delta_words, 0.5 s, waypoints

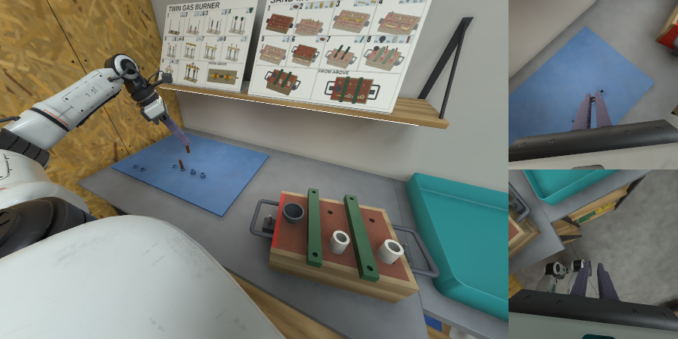R 396 280 -112, 0 100 0, 51 0 -86, 20. L -254 302 562, 36 92 19, 44 1 -90, 11. Base. Head 45 38. Camera 478, 0 61 79, 100 0 0

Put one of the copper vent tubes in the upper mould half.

R right 0 L right 174 up 8 near 97 cw 10 tipright 1 close 11 B500500500
